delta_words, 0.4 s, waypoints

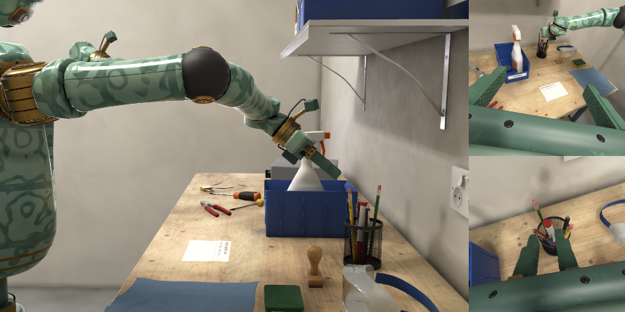R 220 190 1072, 76 62 -19, -19 -7 -98, 24. L -279 -16 1391, 80 32 -51, -56 5 -83, 110. Camera 392, 0 14 99, 100 0 0

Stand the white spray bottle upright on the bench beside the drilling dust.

R left 66 up 58 away 35 tipaway 1 ccw 1 tipleft 3 L right 0
